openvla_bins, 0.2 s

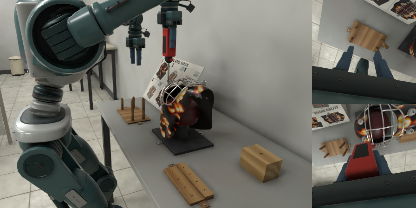R 51 -235 916, 0 93 36, 43 32 -84, 42. L -102 -211 1177, -1 94 35, 59 29 -76, 46. Base. Camera 489, 2 -94 -35

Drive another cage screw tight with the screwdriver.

128 119 125 128 128 128 74 128 128 128 128 128 128 107 128 128 128
